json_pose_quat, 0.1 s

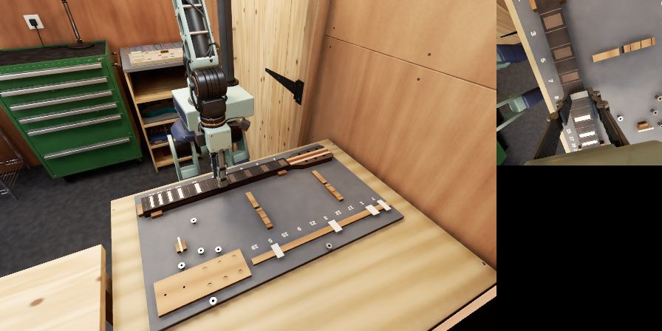R 355 -91 71, 1 0 -100, 100 -5 1, 39. Base. Camera 879 -261 561, -69 35 -64, 46 89 -1
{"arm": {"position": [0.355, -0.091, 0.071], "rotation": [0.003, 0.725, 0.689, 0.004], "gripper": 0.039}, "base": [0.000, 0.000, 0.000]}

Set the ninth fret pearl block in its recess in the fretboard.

{"arm": {"position": [0.345, -0.096, 0.064], "rotation": [0.002, 0.725, 0.689, 0.001], "gripper": 0.035}}
